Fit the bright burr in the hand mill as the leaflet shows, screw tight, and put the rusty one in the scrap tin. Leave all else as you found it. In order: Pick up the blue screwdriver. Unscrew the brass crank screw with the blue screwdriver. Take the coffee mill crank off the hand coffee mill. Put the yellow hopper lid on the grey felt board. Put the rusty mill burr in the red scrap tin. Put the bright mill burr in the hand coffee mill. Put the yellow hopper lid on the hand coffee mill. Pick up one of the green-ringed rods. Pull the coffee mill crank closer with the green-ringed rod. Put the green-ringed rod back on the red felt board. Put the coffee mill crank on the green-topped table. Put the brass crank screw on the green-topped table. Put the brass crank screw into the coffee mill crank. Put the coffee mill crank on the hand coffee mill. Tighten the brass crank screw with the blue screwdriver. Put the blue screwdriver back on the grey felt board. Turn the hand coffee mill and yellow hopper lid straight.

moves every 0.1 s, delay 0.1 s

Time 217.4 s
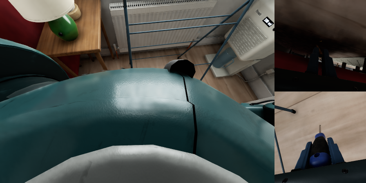C569 R598678285544588517507516402032e614569254 L371699300418557490515505401008e421595286 E518569

L497503468490513501500
L498503468490513501500
L498503468490512501500
L499503468490512501500
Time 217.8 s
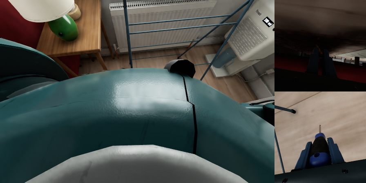C569 R598678285544588517507516402032e614569254 L370700286416555498496490401008e418595282 E518569

L498503468490513501500
L498503469490513501500
L498503471491512501500
L498504474493511500500
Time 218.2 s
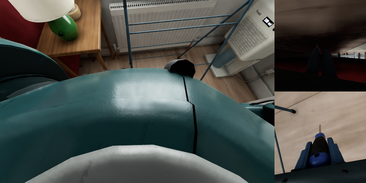C569 R598678285544588517507516402032e614569254 L370701273416554506478476406008e418597276 E518569

L496505480496509499500
L495506484498507498500
L495506487498505498500
L495506489499505497500
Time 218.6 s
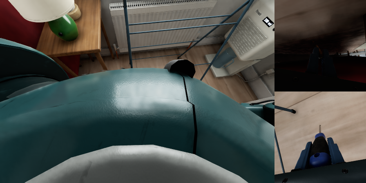C569 R598678285544588517507516402032e614569254 L368704265418556513466471411008e418599270 E518569

L497505494499506498500
L498503498498506499500
L500501502497506500500
L500499504497506501500
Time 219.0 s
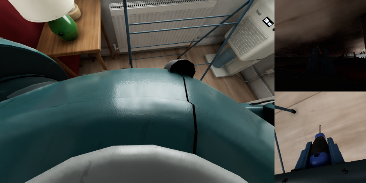C569 R598678285544588517507516402032e614569254 L367705263421558518458469415008e419600267 E518569

L501499505497506501500
L501499505498505501500
L501499505498505501500
L501499504498505501500
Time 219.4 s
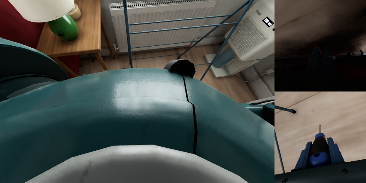C569 R598678285544588517507516402032e614569254 L367705265422558522452466419008e419600267 E518569

L502499504498505500500
L502499504498505500500
L501500504499504500500
L501500503500504500500
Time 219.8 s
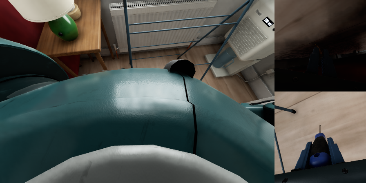C569 R598678285544588517507516402032e614569254 L368705266423558526446463424008e419600268 E518569

L501499503500504500500
L501499503500504500500
L501499504500504500500
hold
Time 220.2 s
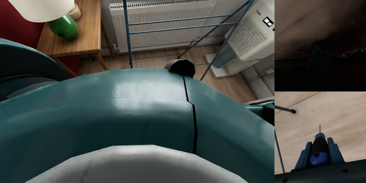C569 R598678285544588517507516402032e614569254 L368704268425558531442463428008e419600268 E518569

L500500501500501500500
hold
hold
hold
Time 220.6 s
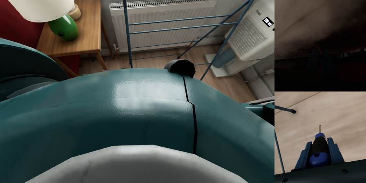C569 R598678285544588517507516402032e614569254 L368704268425558532441463429008e419600268 E518569

L501499498500500499500
L502498496500500498500
L503496495501500497500
L504496494501500497500
